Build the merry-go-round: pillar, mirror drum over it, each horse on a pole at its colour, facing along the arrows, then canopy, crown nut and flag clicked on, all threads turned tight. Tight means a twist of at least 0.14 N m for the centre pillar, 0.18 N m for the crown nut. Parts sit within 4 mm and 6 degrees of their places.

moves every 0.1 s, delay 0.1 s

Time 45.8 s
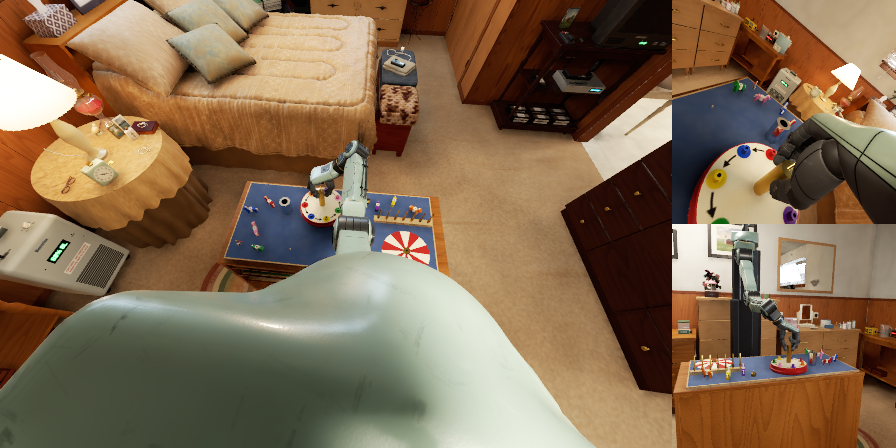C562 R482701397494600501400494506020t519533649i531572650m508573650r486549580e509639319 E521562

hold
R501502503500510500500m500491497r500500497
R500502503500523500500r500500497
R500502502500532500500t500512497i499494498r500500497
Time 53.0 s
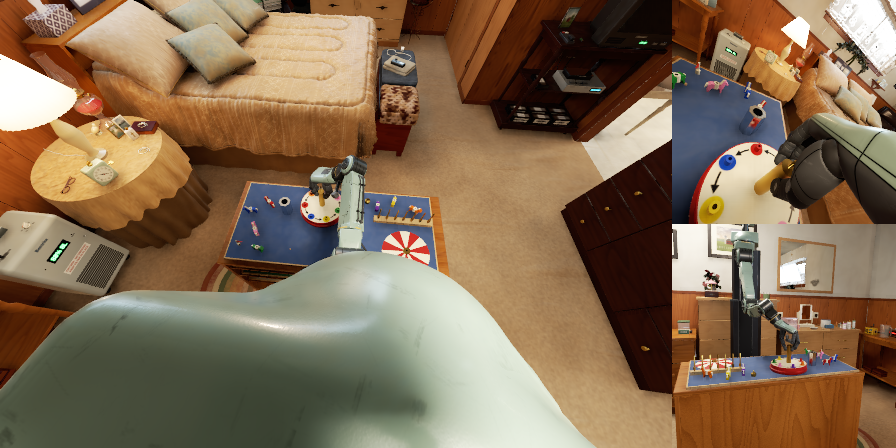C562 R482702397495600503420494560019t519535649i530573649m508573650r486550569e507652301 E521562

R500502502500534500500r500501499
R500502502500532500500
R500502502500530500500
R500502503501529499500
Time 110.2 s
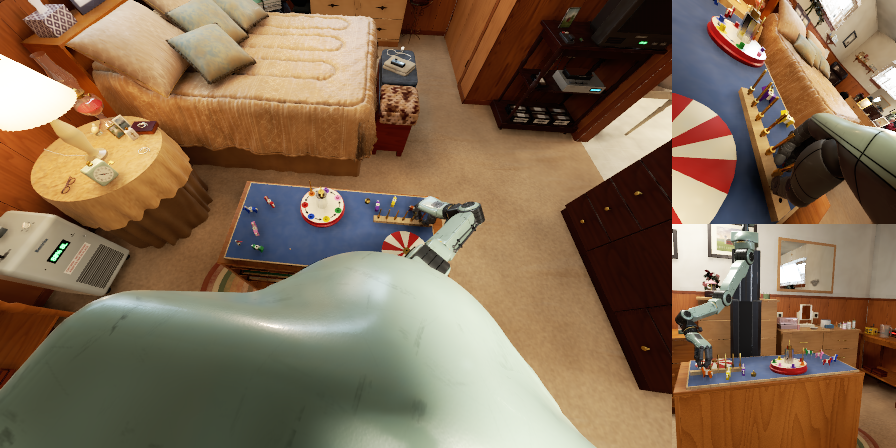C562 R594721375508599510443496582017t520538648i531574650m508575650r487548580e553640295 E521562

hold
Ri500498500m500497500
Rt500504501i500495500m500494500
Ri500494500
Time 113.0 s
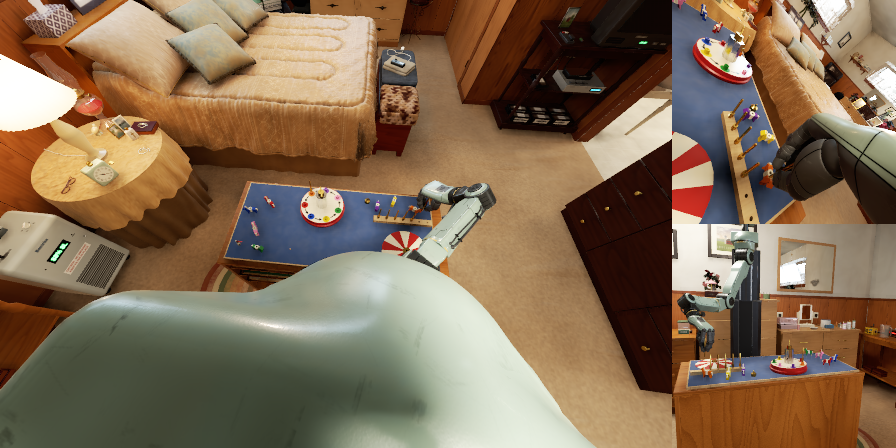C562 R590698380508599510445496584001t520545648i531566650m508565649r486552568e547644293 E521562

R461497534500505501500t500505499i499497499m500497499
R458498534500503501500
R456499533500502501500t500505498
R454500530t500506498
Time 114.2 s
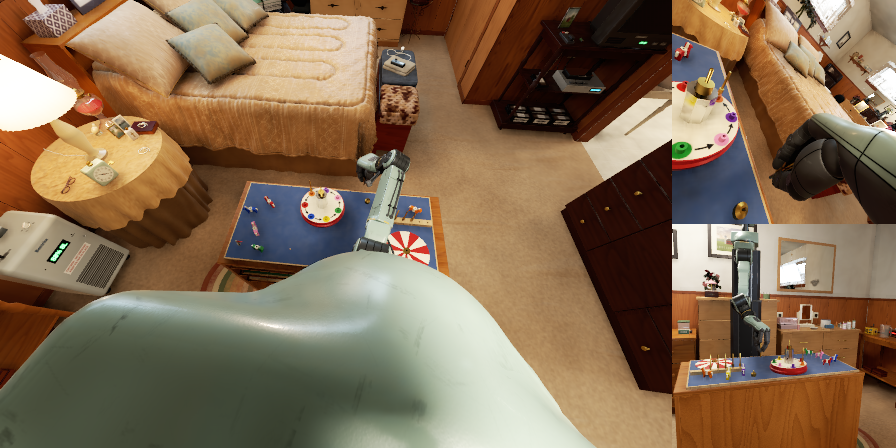C562 R527696413505599510448494585001t520545648i530566650m508565650r486552568e521647305 E521562

R447505511501498501500
R446506508501498501500
R447507506500498501500
R451509503
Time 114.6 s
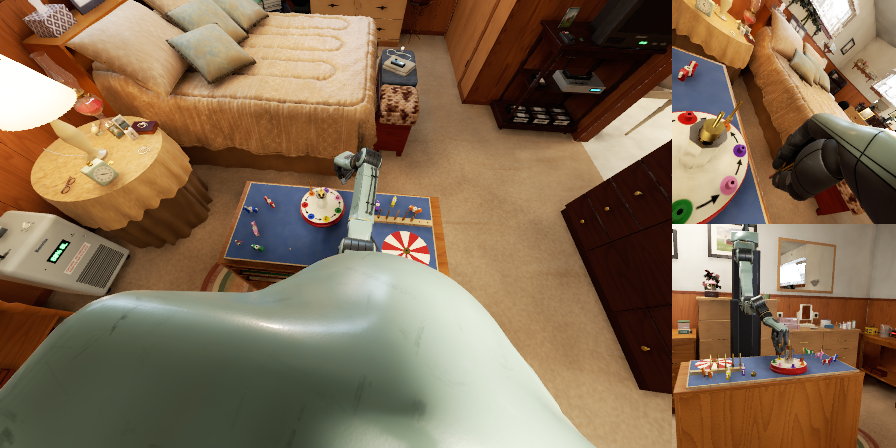C562 R503697416504599511445493583001t520545648i530566650m508565650r486552568e512648306 E521562

R458510502500499501500
R471511501
R483511501501499501500
R493508501t499505498
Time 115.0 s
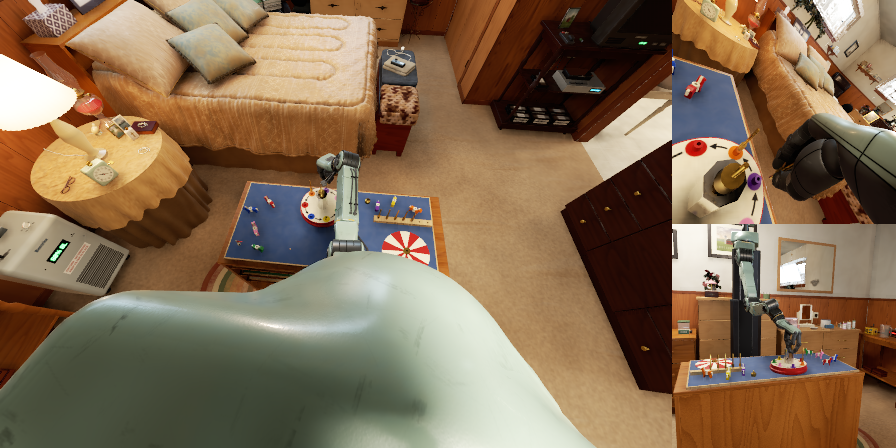C562 R487701416503599511444493582001t520545648i530566650m508565650r486552568e505649306 E521562

hold
hold
hold
hold
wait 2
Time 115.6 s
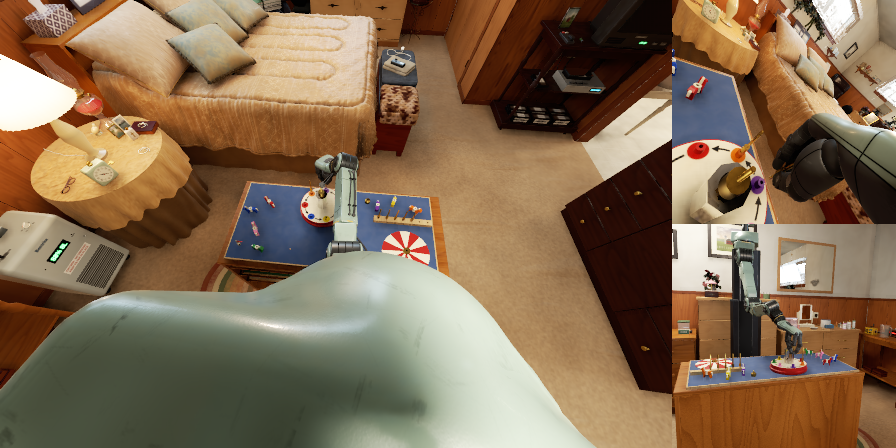C562 R486702416503599511443492582001t520545648i530565650m508565650r486552568e504649305 E521562

R500507503498500499500
R499511504496500498500
R499513505497500498500
R500514504498500499500
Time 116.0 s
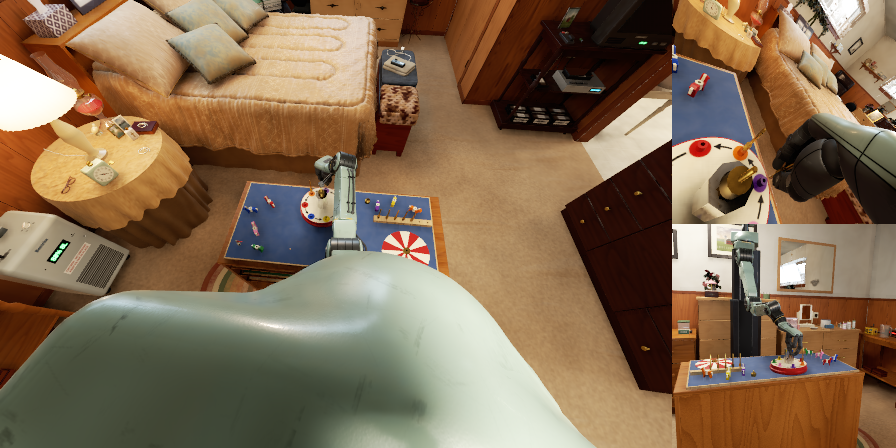C562 R486704417505600508443496582001t520545648i530565650m508565650r486552568e504648307 E521562

R500510502
hold
hold
hold
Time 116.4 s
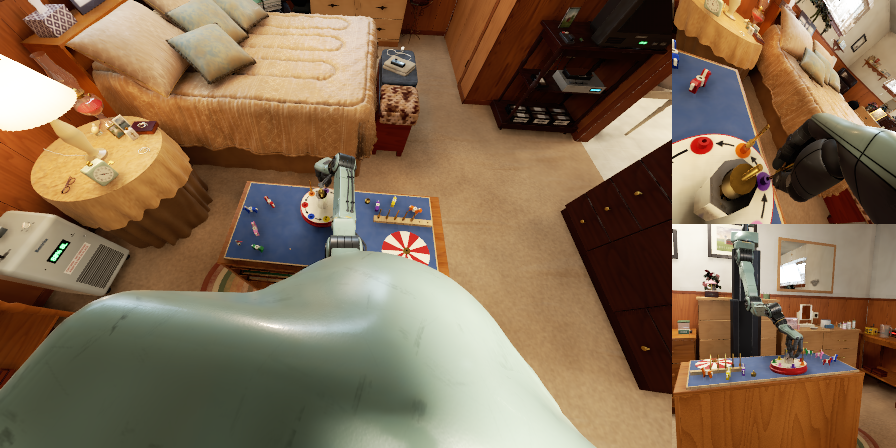C562 R486707417505600507443497582001t520545648i530565650m508565650r486552568e504647308 E521562

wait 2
R501505502
R501507502
R500507502
R500506503
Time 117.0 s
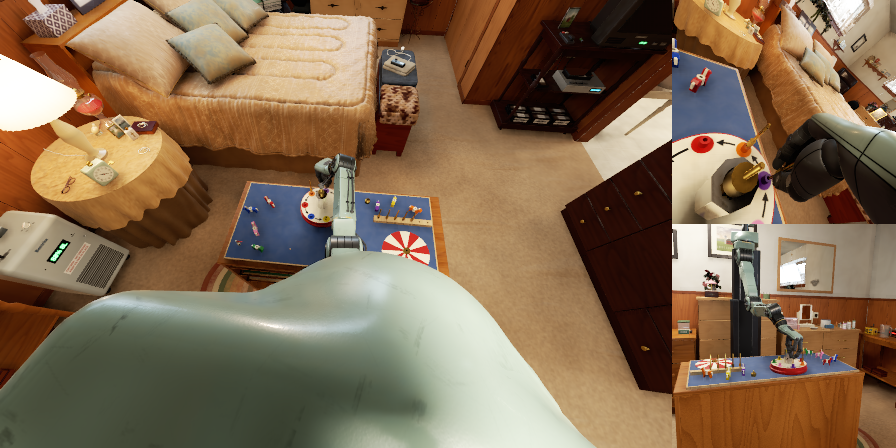C562 R486708417505600507443497582001t520545648i530565650m508565650r486552568e504647308 E521562

R500505504
R501505504
R501506503
R500506502
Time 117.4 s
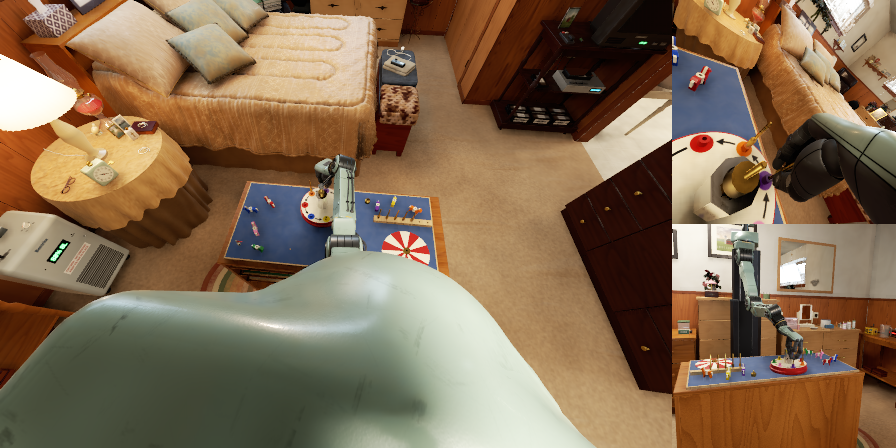C562 R486709417505600507443497582001t520545648i530565650m508565650r486552568e504647309 E521562

R500505502
hold
hold
hold
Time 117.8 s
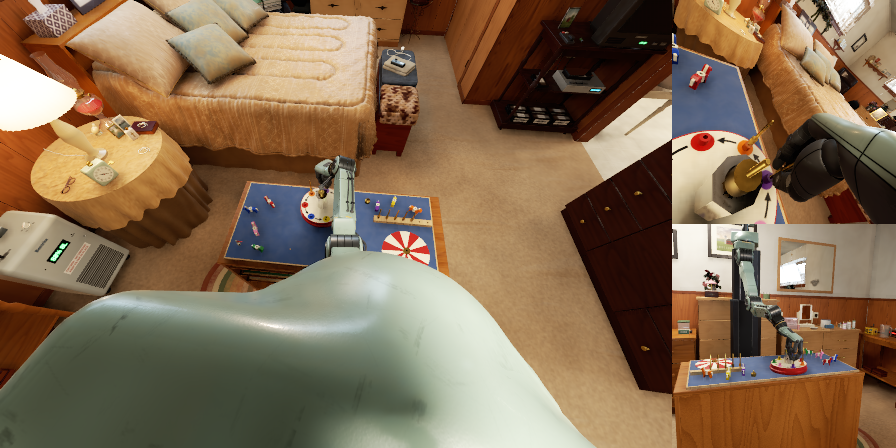C562 R486710417505600507443497582001t520545648i530565650m508565650r486552568e504647309 E521562

R500505502
R500508502
R500509503
R501507503t499504499i500498499m500498499
R501506502t500501500i500499500m500499500
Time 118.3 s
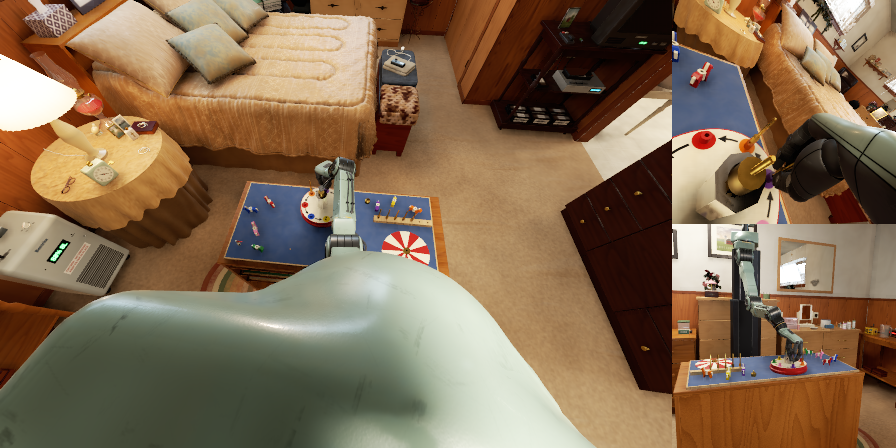C562 R486712417505600507443497582001t520545648i530565650m508565650r486552568e504647309 E521562

Rt500499500i500501500m500501500
hold
Rt500499500i500501500m500501500
Rt500499500i500501500m500502500
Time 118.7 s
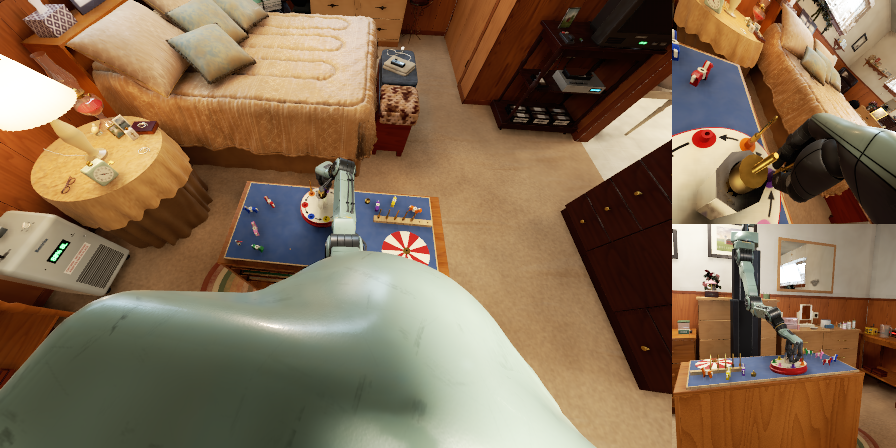C562 R486713417505600507443497582004t520543648i531566650m508566650r486552568e504647309 E521562

Rt500497500i500504500m500504500
Rt500494500i500508500m500508500r500499503
Rt500495500r500499506
Rt500498500i500504500m500504500r500499506
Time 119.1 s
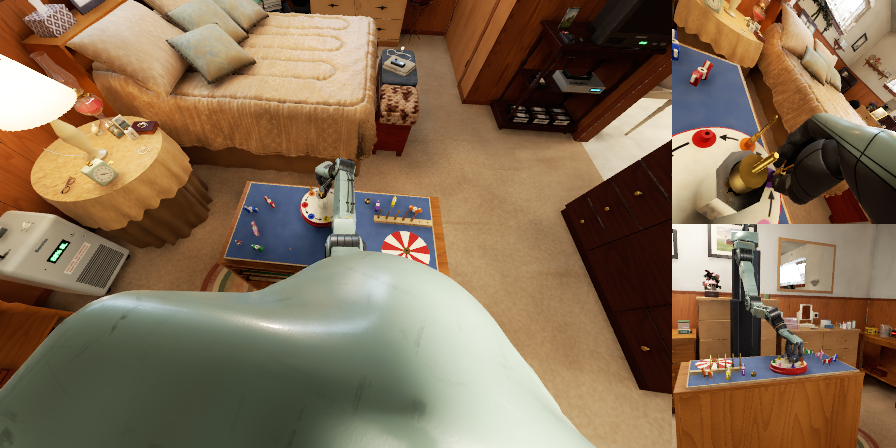C562 R486713417505600507443497582011t519540648i531571650m508571650r487551568e504647309 E521562

Rr500499506
Rr500498505
Rr500498505
hold
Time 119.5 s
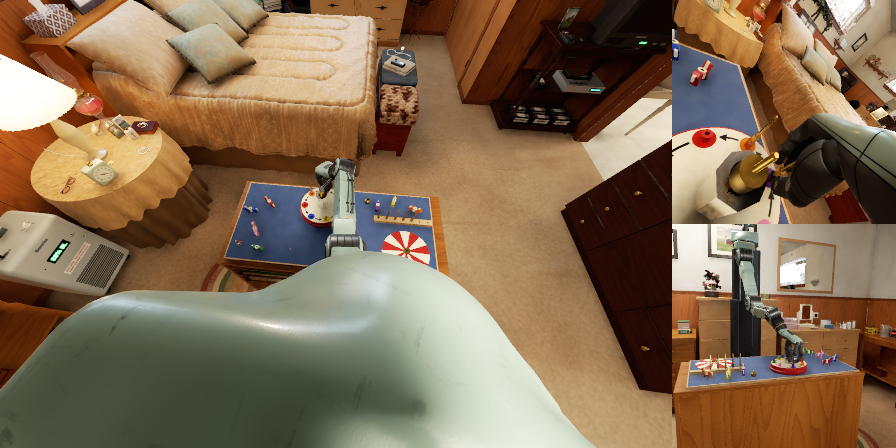C562 R486713417505600507443497582017t520538648i531574650m508575650r487549577e504647309 E521562

hold
hold
hold
hold
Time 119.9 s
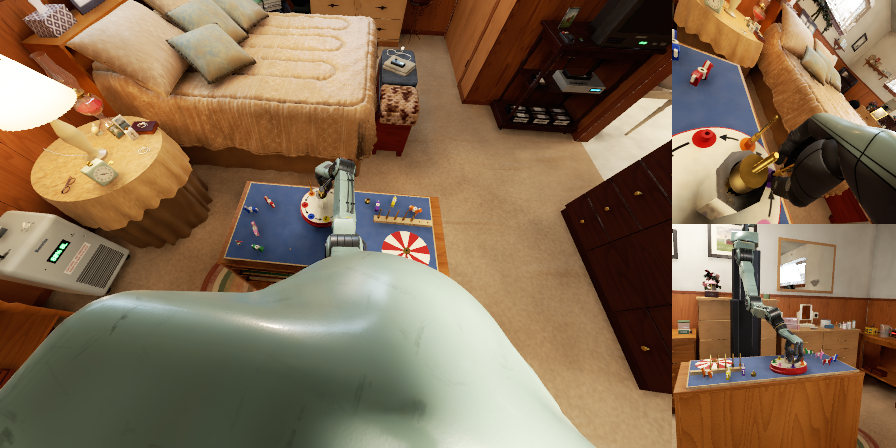C562 R486713417505600507443497582017t520538648i531574650m508575650r487548580e504647309 E521562

hold
hold
R500495503
R500486503
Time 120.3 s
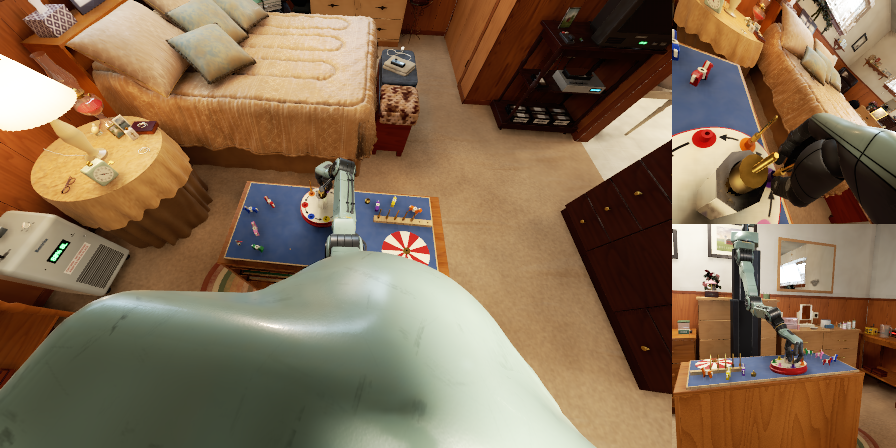C562 R486713417505600507443497582017t520538648i531574650m508575650r487548580e504647309 E521562

R500475502
R500468501
R501468502
R504473502500501499500t500498500i500502500m500502500
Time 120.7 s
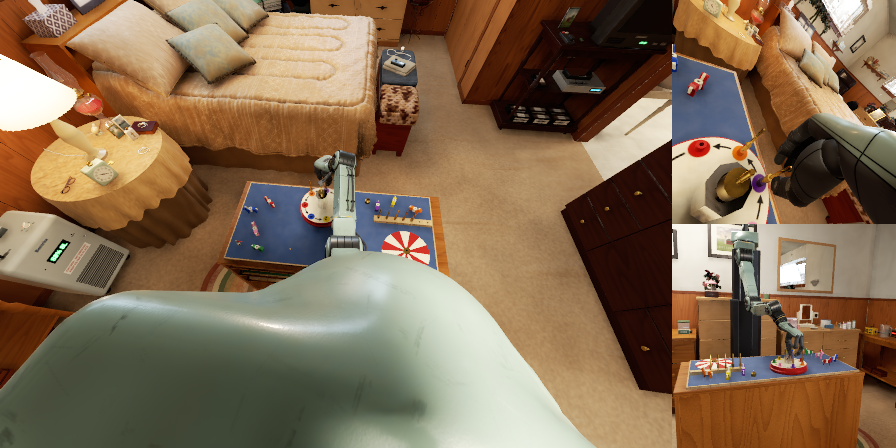C562 R486701417505600507443497582017t520538648i531575650m508575650r487548580e504647308 E521562

R513477501500503500500t500497500
R525481499500505500500i500502500m500502500
R538485497500508500500
R547489494500510500500
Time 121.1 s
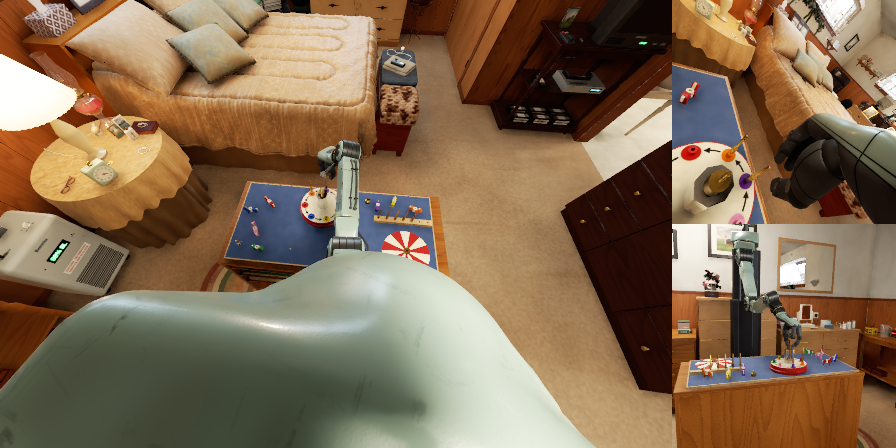C562 R494689416506600508448496586022t519535648i531577650m508577650r487548580e507648306 E521562

R551494492499510500500
R551496491500510499500
R551498489500510499500
R551500487500510499500
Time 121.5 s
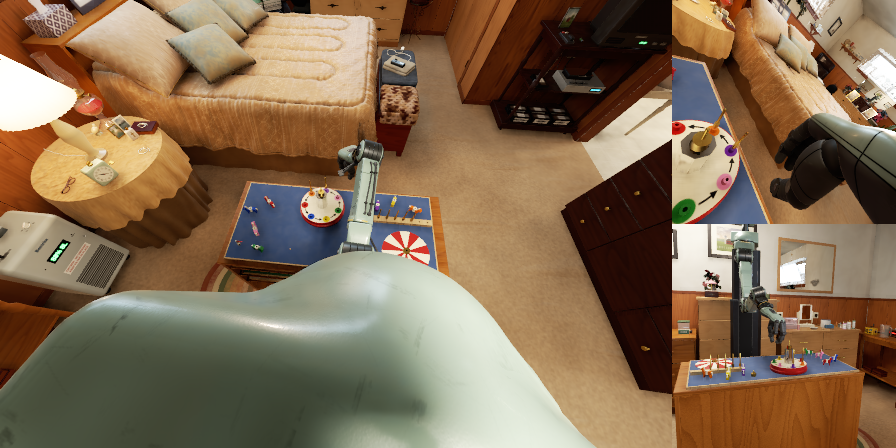C562 R516685411507599507463496593023t519535648i531577650m508577650r487548580e514651301 E521562

R551501485500510499500
R550503484499510499500
R550504483499511499500
R549504482500511499500
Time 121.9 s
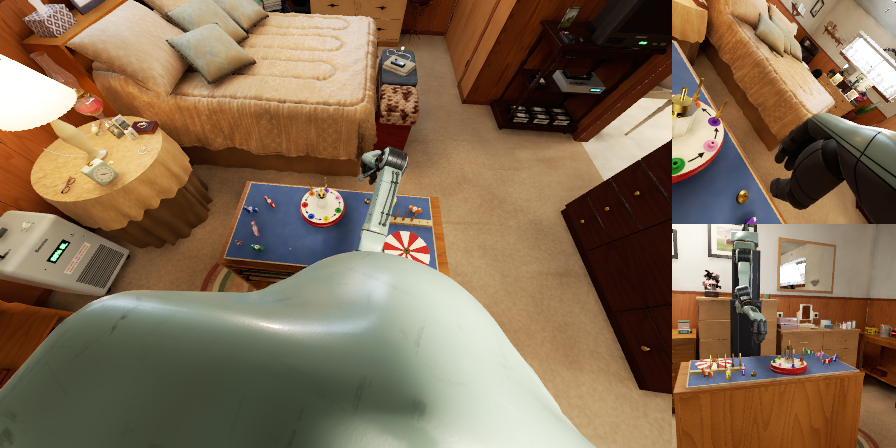C562 R535685404509599506475496597023t519535648i531577650m508577650r487548580e518653297 E521562

R548506479500510499500
R547508478500509499500
R547509477500510499500
R546511476500510499500
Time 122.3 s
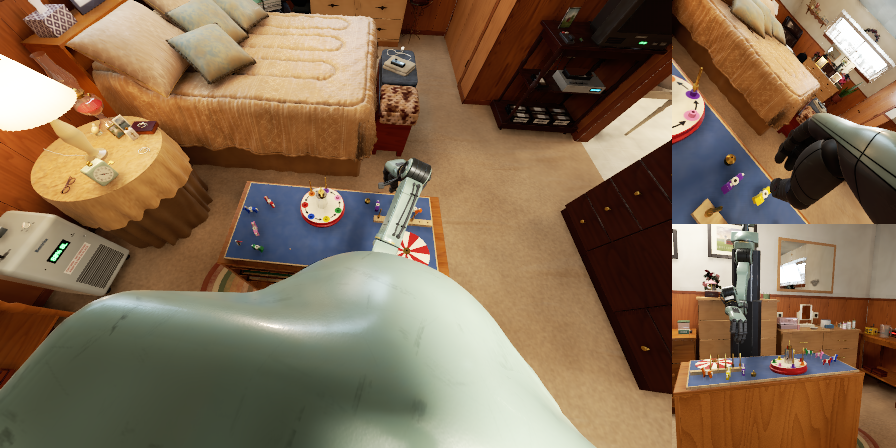C562 R557686395510599505491496599023t519535648i531577650m508577650r487548580e523655291 E521562

R544514475500510499500
R542517474500510499500
R535522477499508499500
R528524482499507499500
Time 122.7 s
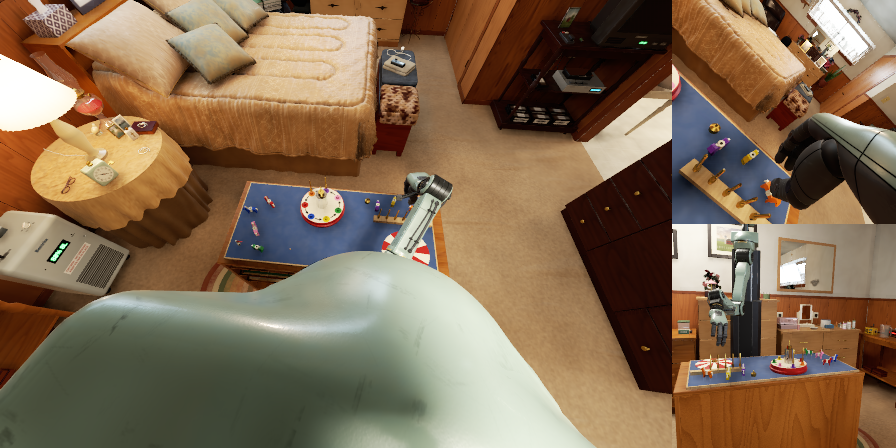C562 R576691383511599504506495600023t519535648i531577650m508577650r487548580e526657284 E521562

R517522490
R508518496500502499500
R503511500
R501505501
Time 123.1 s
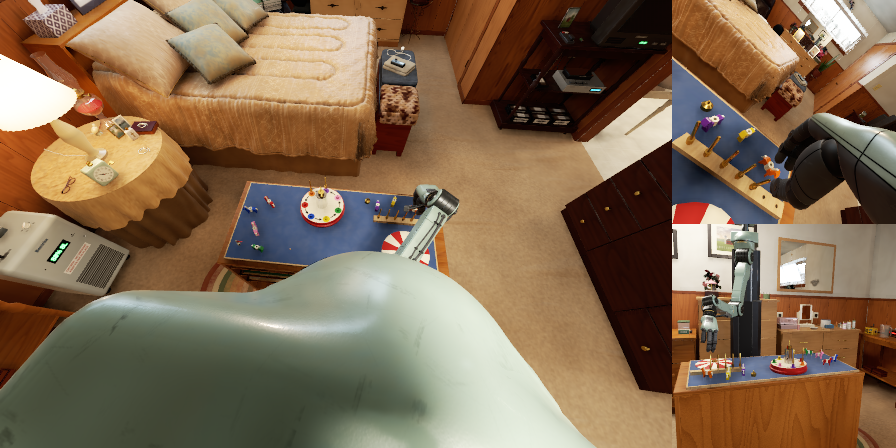C562 R584700377512599503513496599023t519535648i531577650m508577650r487548580e527658281 E521562

hold
hold
hold
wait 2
R500510501
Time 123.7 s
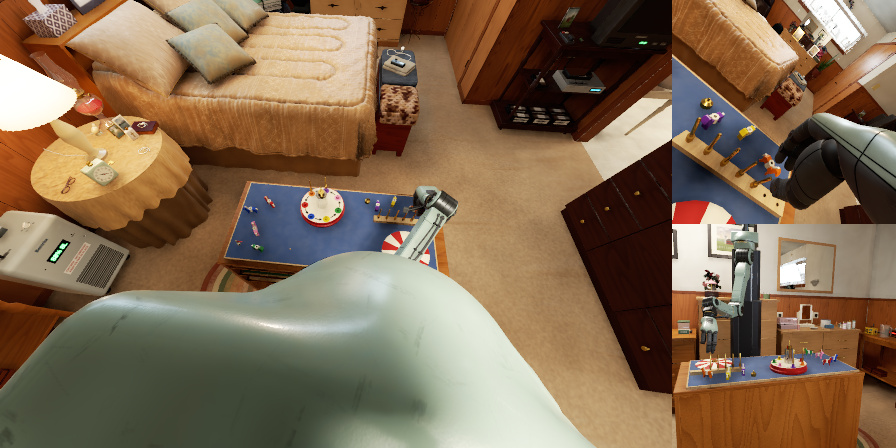C562 R584701376513599503513496599023t519535648i531577650m508577650r487548580e527658280 E521562

R500519500
R500529500
R500535501
R500536501
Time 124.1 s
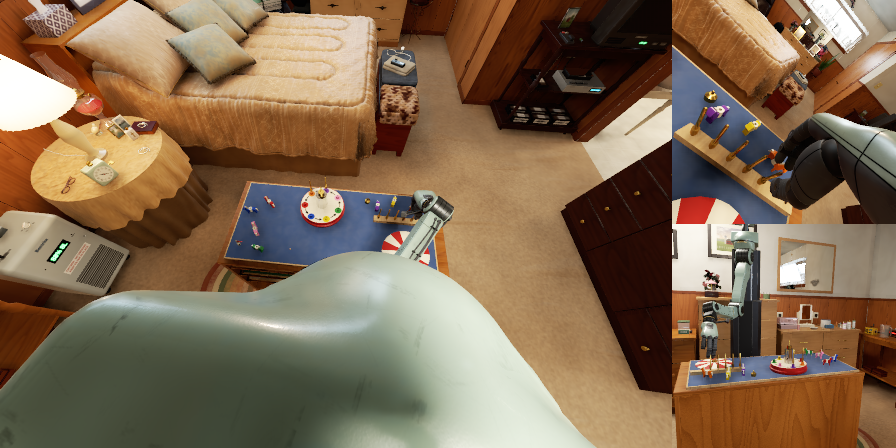C562 R584709376513599502513496599023t519535648i531577650m508577650r487548580e526658280 E521562

R501531501
R501523501
R501515501
R500508501
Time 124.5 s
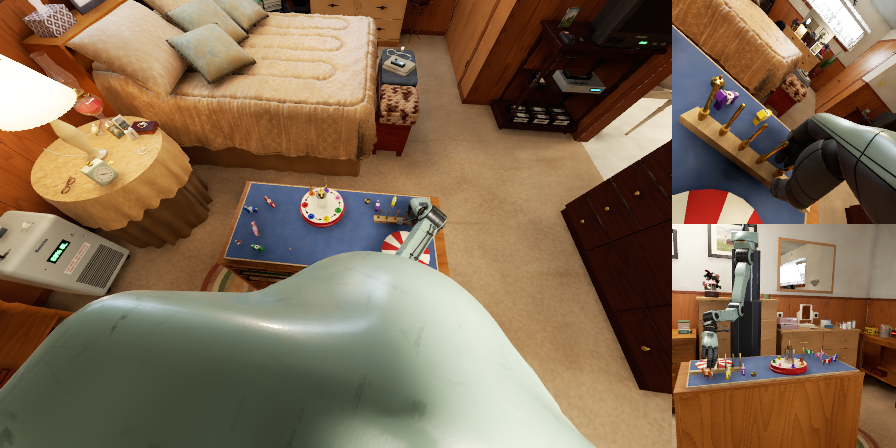C562 R584720376513599503513496599023t519535648i531577650m508577650r487548580e526658280 E521562

hold
hold
R501503502t500501500i500499500m500498500
Rt500505500i500495500m500495500
Rm500495500
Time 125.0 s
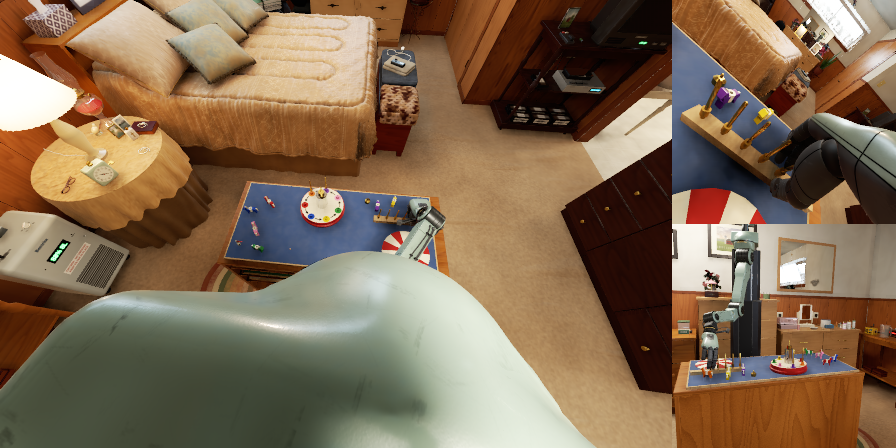C562 R584721376513599503513496599022t519535648i531577650m508577650r487548580e526658280 E521562

Rt500504500i500495500m500495500
Rt500504500i500495500m500495500
Ri500495500m500495500
Rt500504500i500495500m500495500
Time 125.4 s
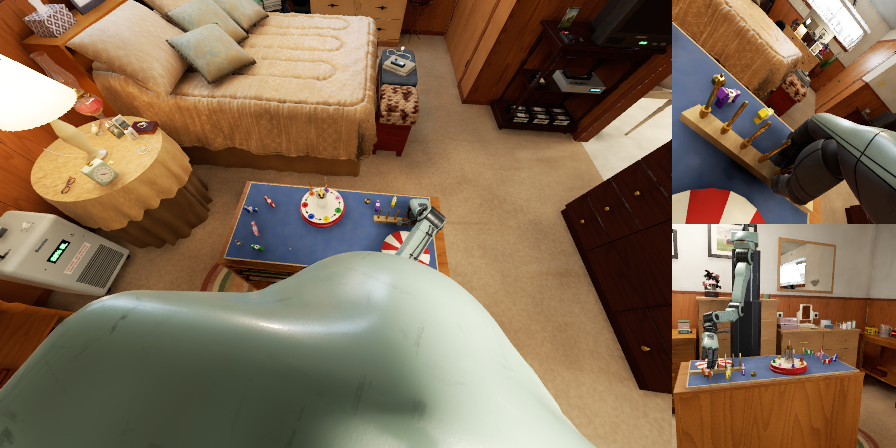C562 R584721376513599503513496599010t520541648i531570650m508570650r487548580e526658280 E521562

Rt500504500i500495500m500495500
Rt500504500i500495500m500499500
Rt500502499i500499499m500498499
Rt500506498i499498499m500497498r500500498
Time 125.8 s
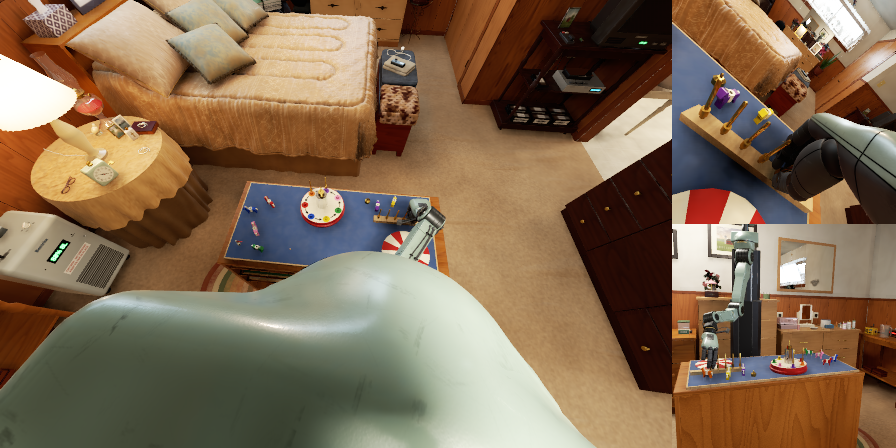C562 R584721376513599503513496599003t520543649i531565651m508566651r487548580e526658280 E521562

Rm500496498r500500496
Ri499498499
Rt500507498i499497499m500495498r500500496
Rr500500497
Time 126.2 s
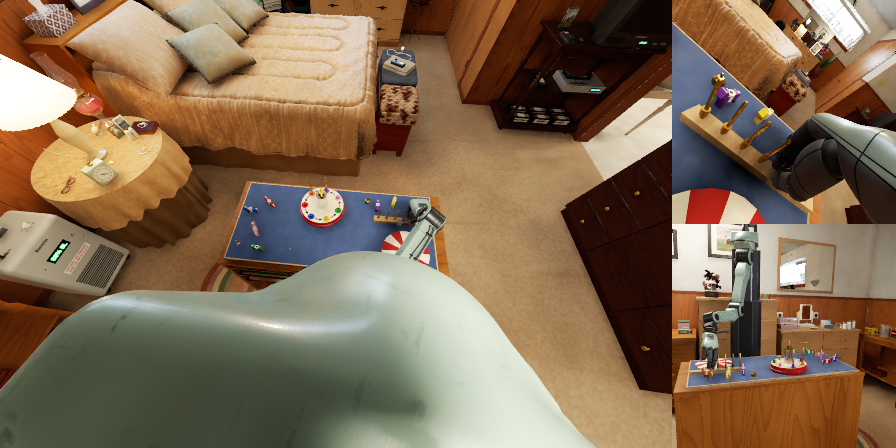C562 R584721376513599503513496599002t520544648i531565650m508566650r487548576e526658280 E521562

Rr500500497
Rr500501497
R501501501
R501495501r500501497
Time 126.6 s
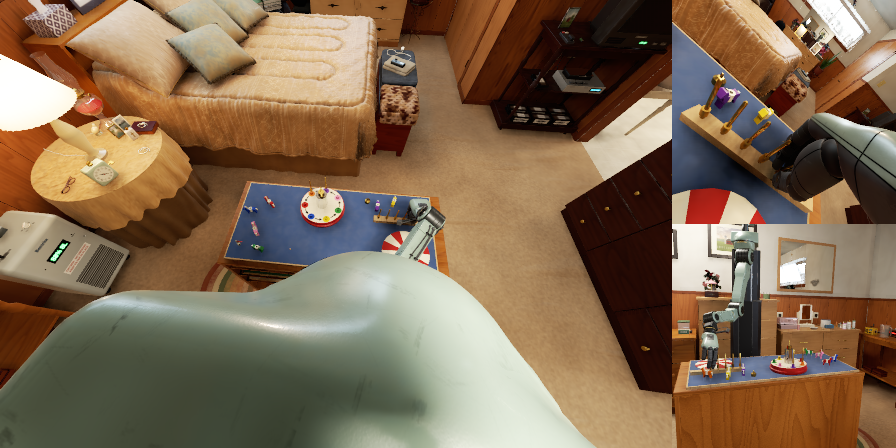C562 R584721376513599503513496599002t520544648i530565650m509566650r487549572e526658280 E521562

R501488501
R501481502
R501476502r500502499
R500474502
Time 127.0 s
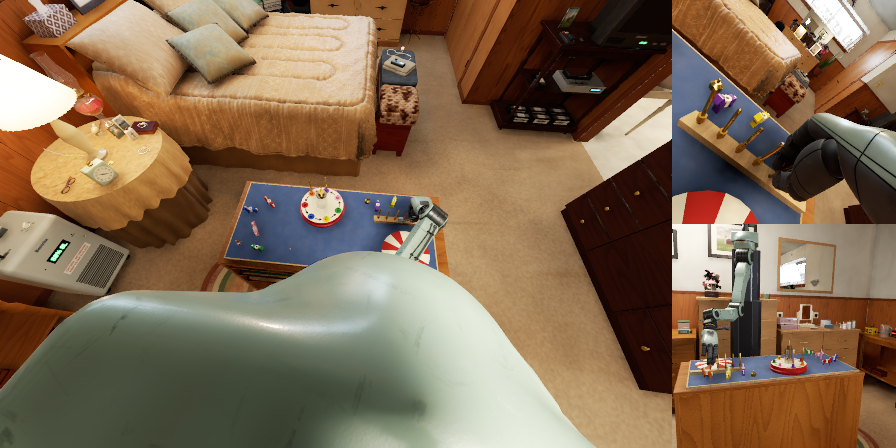C562 R584716376513599503513495599002t520544648i530565650m509566650r487550569e526659279 E521562

R499476503
R495480509t501508498i499496499m499495498r500500499
R490484517t501507498i500497499r500500499
R481488527
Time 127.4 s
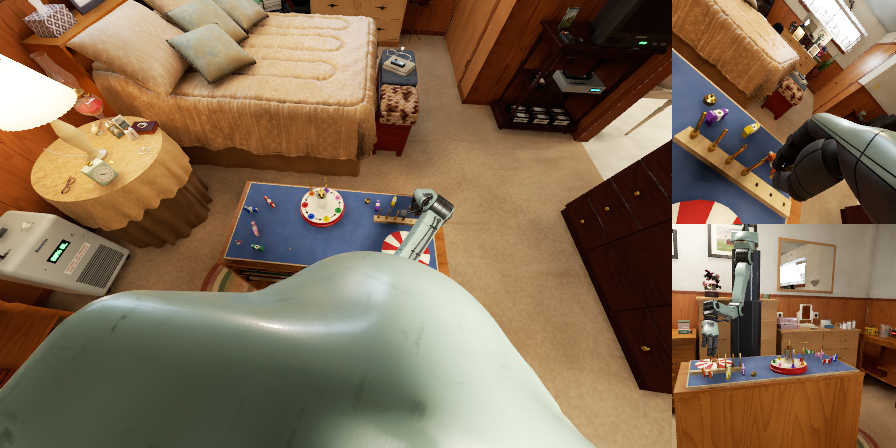C562 R583704377513599503513495599002t520544648i530565650m508566650r487551568e526658280 E521562

R472490535500499501500
R465493536t500506498
R462495535
R459497532
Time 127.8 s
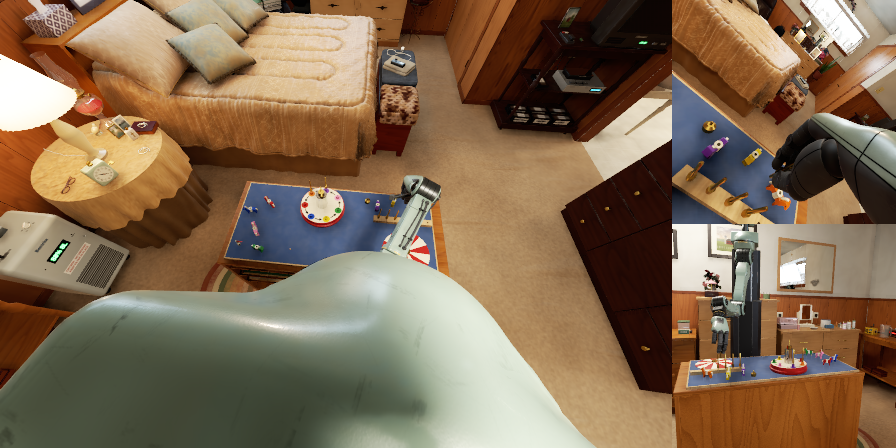C562 R571699390512599503512496599001t520545648i531565650m508565650r487551568e524656287 E521562

R457497529501499501500
R454499525
R453501522
R451501519501499501500
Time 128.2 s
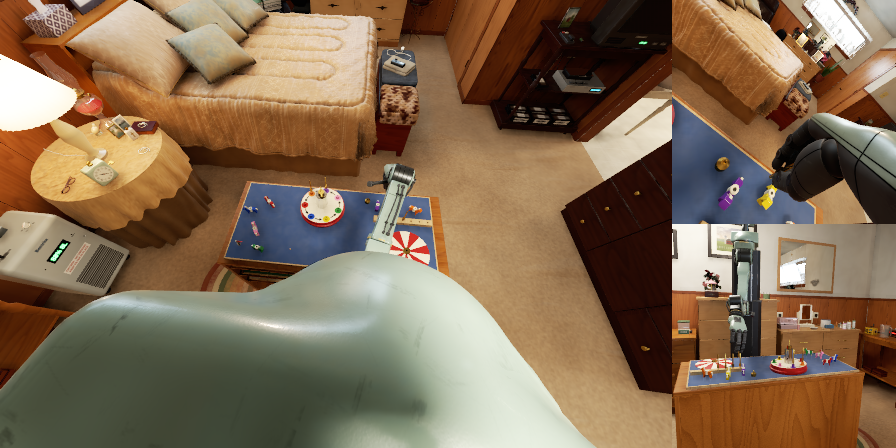C562 R552697403511599503512496599001t520545648i531565650m508565650r487551568e519654293 E521562

R450501515t500507498i499496498
R450503510t500508498
R449504506500500502500t500509497i498495498
R448505502500499502500m500495497
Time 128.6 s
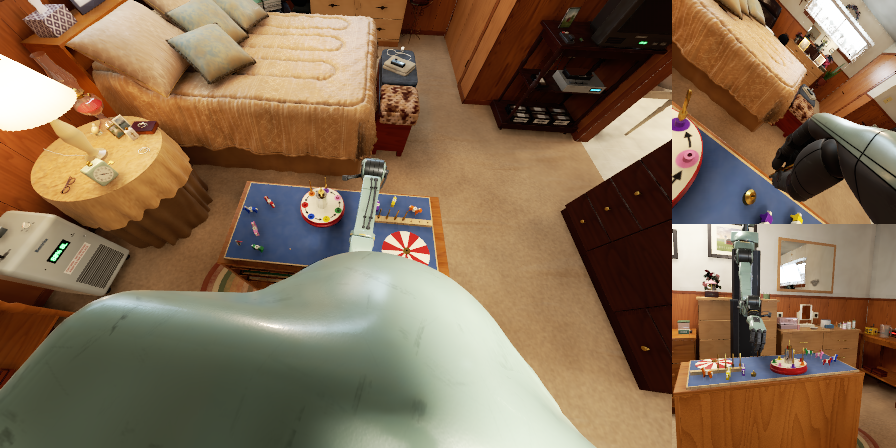C562 R530697409511599504511495599001t520545648i531564650m508565650r487551568e511654295 E521562

R450506498
R455508495m500495498
R462509494
R474511495500499501500
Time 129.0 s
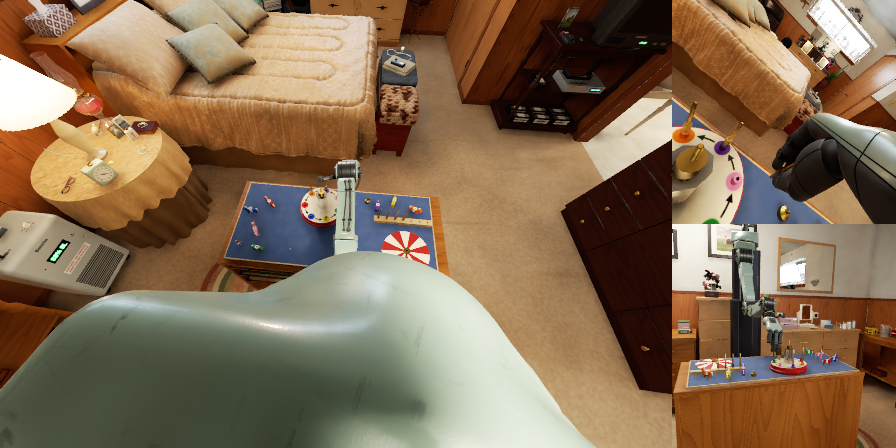C562 R508698408510599504510495599000t520545648i531565650m508564650r487551568e503656293 E521562

R486510498
R494507500500500501500t500508498i499496499m500496498
Rt500506498i499497499m500497498
hold
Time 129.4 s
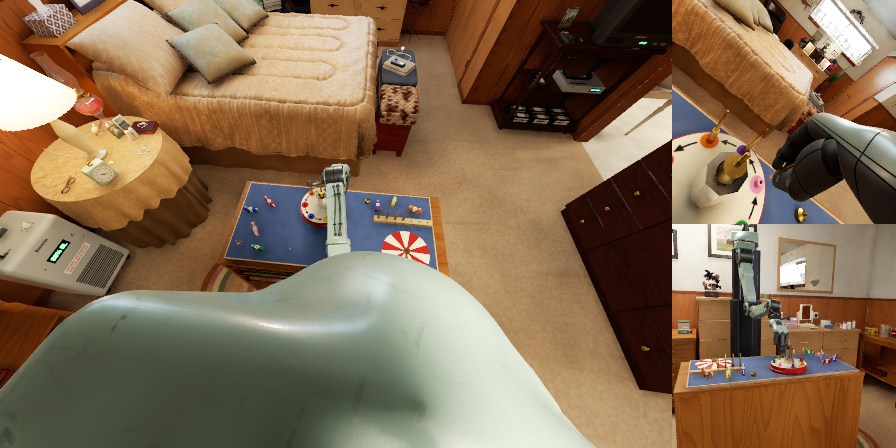C562 R500701406509599505510494599001t520545648i531565650m508564650r487551568e501657291 E521562

hold
hold
hold
hold
R501508502498500501500
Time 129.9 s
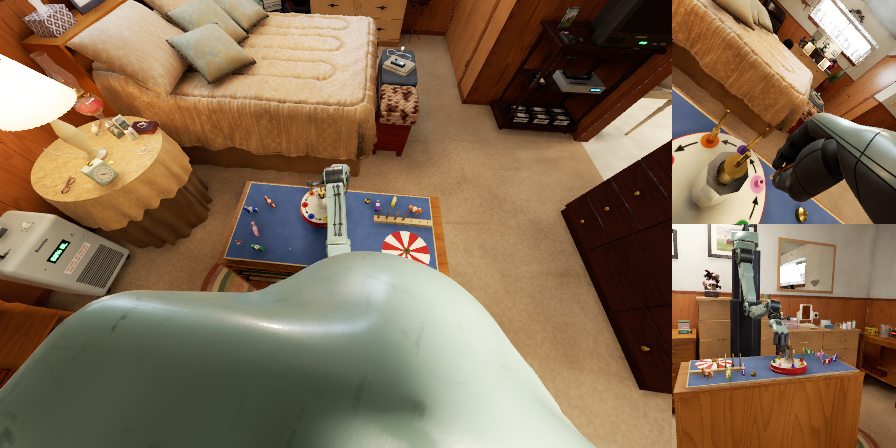C562 R500702406509600505510495599001t520545648i530565650m508565650r487551568e501657291 E521562

R500513502497500501500
R500514502
R500512502499500500500
R500508502
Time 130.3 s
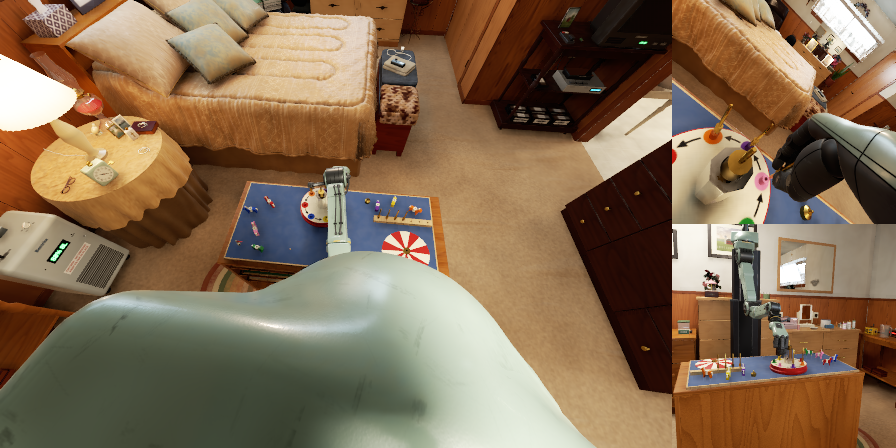C562 R500706406508600502510498599001t520545648i530565650m508565650r487551568e501657292 E521562

hold
hold
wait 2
R500504501
R499506501
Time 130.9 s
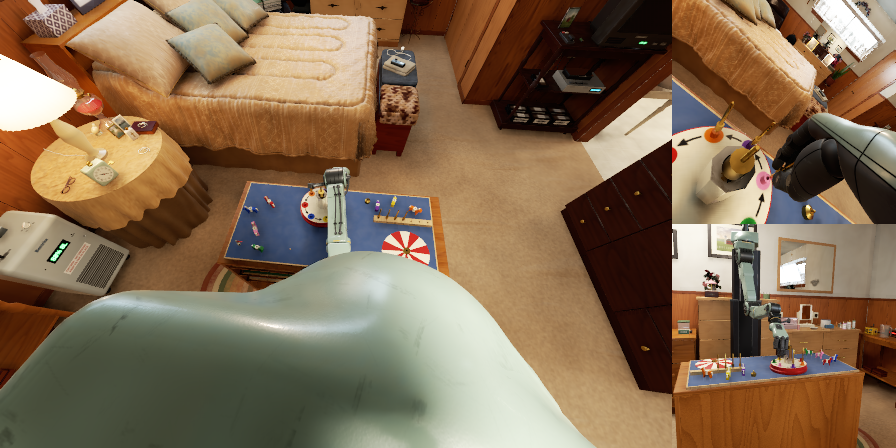C562 R500707406508600501510498599001t520545648i530565650m508565650r487551568e501657292 E521562

R500507502
R501506502
R501504503
R501504503
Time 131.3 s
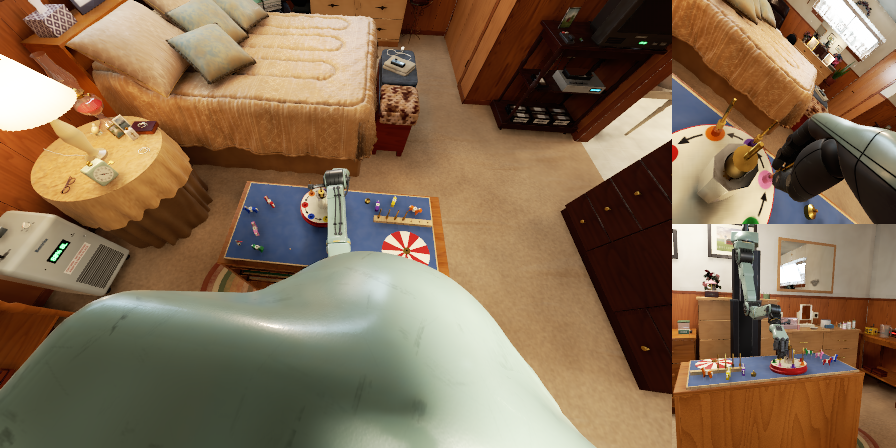C562 R500709406508600501510498599001t520545648i530565650m508565650r487551568e501657292 E521562

R501505502
R500506501
R500506501
hold
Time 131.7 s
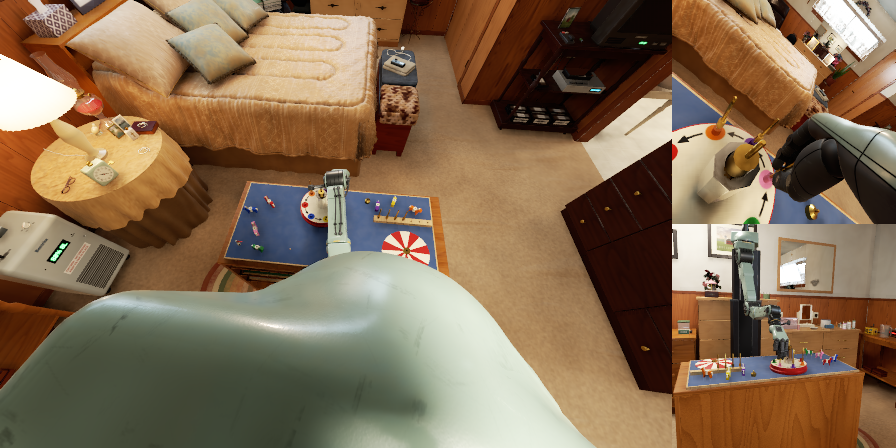C562 R500710406508600501510498599001t520545648i530565650m508565650r487551568e501657292 E521562

hold
hold
R500504502
R500507502
R501508502
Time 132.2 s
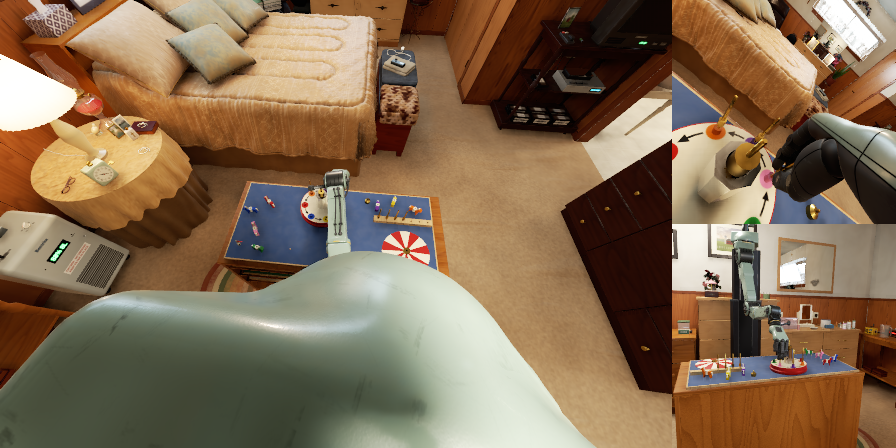C562 R500710406508600501510498599001t520545648i530565650m508565650r487551568e501657292 E521562

R501507502
R500505502t500503499i500500499m500500499r500499503
Rt500496500i500506500m500506500r500499506
Rt499492500i501509500m500510500r500496509
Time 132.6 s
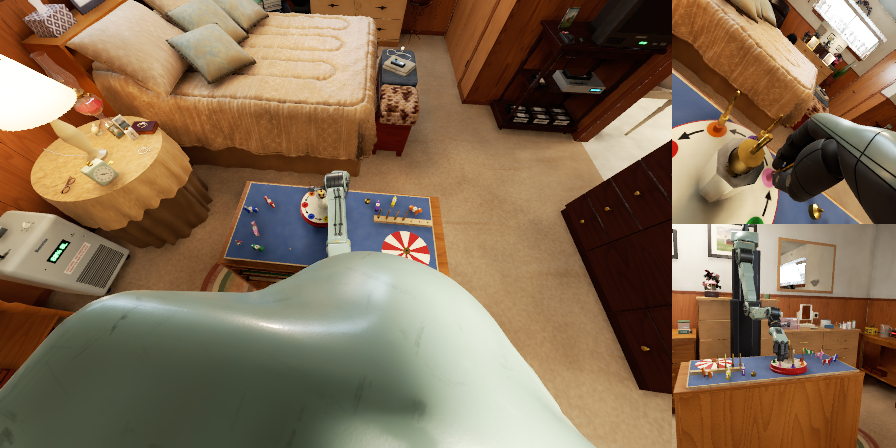C562 R500712406508600501510498599001t520545648i531565650m508565650r487551568e501657292 E521562

Rt499491501i500509501m500510501r500498508
Rt500495501r500499506
Rm500502500
Ri500501500
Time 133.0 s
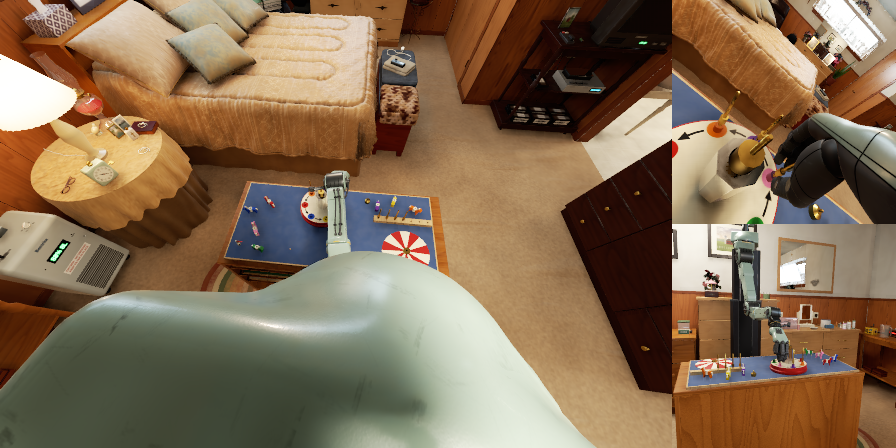C562 R500712406508600501510498599020t519536649i531575650m508576650r487548578e501656292 E521562

hold
hold
hold
hold
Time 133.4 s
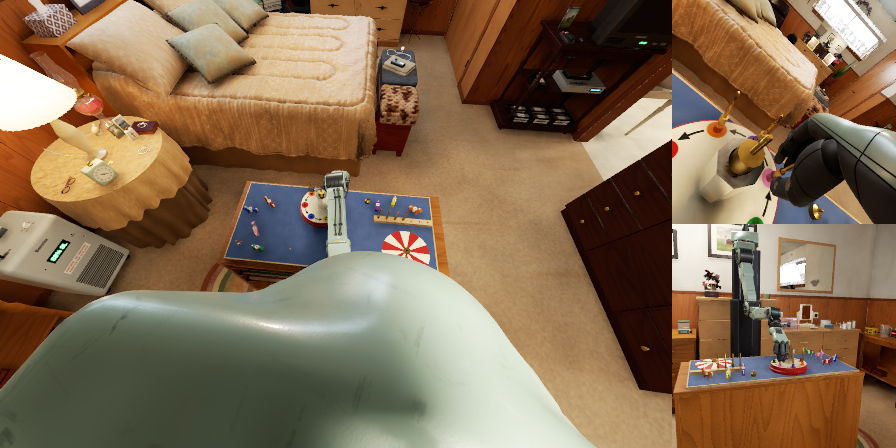C562 R500712406508600501510498599021t520536649i531576650m508576650r487548580e501657292 E521562

hold
hold
hold
hold
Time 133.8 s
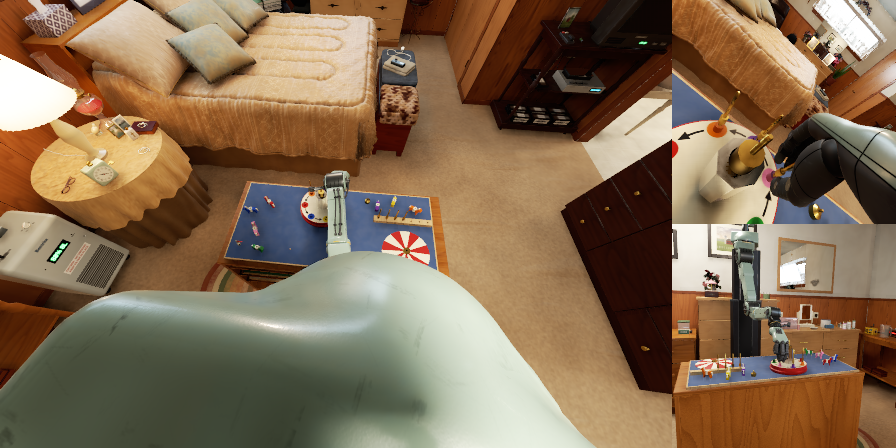C562 R500712406508600501510498599021t520536649i531576650m508576650r487548580e501657292 E521562

hold
R501495501
R501486501
R500476502
